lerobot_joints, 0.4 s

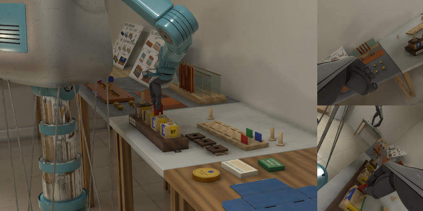R joints -9 63 -36 121 48 -29 -16, 267 -227 116, 5 4 -100, 55 83 6, 1, tips 16 38 124, 21 53 126, 4 54 125. L joints -18 72 -11 130 43 -38 32, 338 285 217, 0 -15 -99, -94 34 -5, 12, tips 15 -33 124, 21 -60 126, 4 -61 125. Torso joints 438. Base. Camera -1142 -1380 553, 75 61 -23, 63 -78 -3
{"right_j1.pos": -9.5, "right_j2.pos": 63.1, "right_j3.pos": -35.9, "right_j4.pos": 120.9, "right_j5.pos": 48.4, "right_j6.pos": -29.1, "right_j7.pos": -16.3, "right_grip.pos": 1, "right_thumb_x.pos": 15.5, "right_thumb_y.pos": 37.9, "right_thumb_z.pos": 124.1, "right_index_x.pos": 21.0, "right_index_y.pos": 53.0, "right_index_z.pos": 125.7, "right_middle_x.pos": 4.5, "right_middle_y.pos": 54.0, "right_middle_z.pos": 125.0, "left_j1.pos": -17.8, "left_j2.pos": 72.4, "left_j3.pos": -11.1, "left_j4.pos": 129.8, "left_j5.pos": 43.2, "left_j6.pos": -38.2, "left_j7.pos": 31.9, "left_grip.pos": 13, "left_thumb_x.pos": 15.2, "left_thumb_y.pos": -33.2, "left_thumb_z.pos": 124.2, "left_index_x.pos": 21.3, "left_index_y.pos": -60.4, "left_index_z.pos": 125.6, "left_middle_x.pos": 4.4, "left_middle_y.pos": -60.6, "left_middle_z.pos": 125.0, "t1.pos": 437.6, "forward.pos": 0.0, "left.pos": 0.0, "turn_left.pos": 0.0}

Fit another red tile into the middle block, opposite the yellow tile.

{"right_j1.pos": -9.0, "right_j2.pos": 62.3, "right_j3.pos": -36.8, "right_j4.pos": 119.4, "right_j5.pos": 48.7, "right_j6.pos": -28.4, "right_j7.pos": -17.4, "right_grip.pos": 0, "right_thumb_x.pos": 17.9, "right_thumb_y.pos": 48.0, "right_thumb_z.pos": 120.9, "right_index_x.pos": 20.3, "right_index_y.pos": 45.0, "right_index_z.pos": 122.8, "right_middle_x.pos": 4.6, "right_middle_y.pos": 50.4, "right_middle_z.pos": 123.3, "left_j1.pos": -17.6, "left_j2.pos": 72.3, "left_j3.pos": -11.2, "left_j4.pos": 129.7, "left_j5.pos": 43.2, "left_j6.pos": -38.3, "left_j7.pos": 31.8, "left_grip.pos": 12, "left_thumb_x.pos": 15.3, "left_thumb_y.pos": -32.7, "left_thumb_z.pos": 124.2, "left_index_x.pos": 21.3, "left_index_y.pos": -61.1, "left_index_z.pos": 125.6, "left_middle_x.pos": 4.4, "left_middle_y.pos": -60.7, "left_middle_z.pos": 125.0, "t1.pos": 437.6, "forward.pos": 0.0, "left.pos": -0.1, "turn_left.pos": 0.0}
